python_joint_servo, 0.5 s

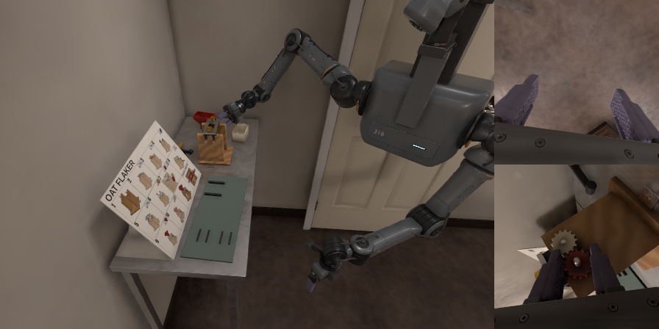R joints 40 121 -108 100 50 16 28, 294 -713 975, 95 -7 -31, -28 34 -90, 35. L joints 14 -9 -25 76 -24 -90 122, 460 -9 655, 2 -4 -100, -95 30 -3, 94. Torso joints 354. Base. Camera 1025 130 1623, -58 -52 -63, -67 74 0
right.servo_j([0.693, 2.107, -1.882, 1.751, 0.868, 0.272, 0.492])
right.gripper.move(0.035)
left.servo_j([0.250, -0.150, -0.429, 1.319, -0.412, -1.571, 2.127])
left.gripper.move(0.094)
torso.move(0.354)
base.move(0.000, 0.000, 0.000)

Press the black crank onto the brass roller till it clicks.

right.servo_j([0.704, 2.113, -1.913, 1.732, 0.895, 0.295, 0.506])
right.gripper.move(0.044)
